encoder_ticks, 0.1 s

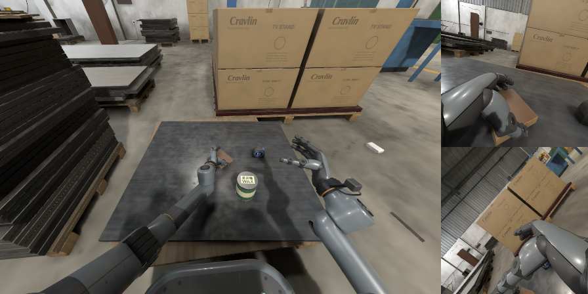R joints -33 32 0 136 -19 -6 137, 481 -274 437, 70 72 3, 72 -70 5, 96, tips 17 -13 122, 29 106 124, 6 107 125, -18 107 121. L joints 34 2 -38 47 -51 -16 136, 721 -73 159, 42 -66 -62, -90 -39 -19, 96, tips 16 0 123, 30 -115 118, 6 -117 119, -19 -116 117. Torso joints 16. Camera 144 -7 778, 73 -6 -68, -8 -100 0
1668,2411,2047,3597,1827,1975,3605,96,17,-13,122,29,106,124,6,107,125,-18,107,121,2429,2067,1613,2579,1468,1862,3591,96,16,0,123,30,-115,118,6,-117,119,-19,-116,117,16

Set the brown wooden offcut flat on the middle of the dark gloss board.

1668,2411,2047,3597,1827,1976,3605,96,17,-13,122,29,106,124,6,107,125,-18,107,121,2427,2055,1636,2552,1402,1880,3635,85,12,-23,121,30,-115,118,6,-117,119,-16,-95,124,16
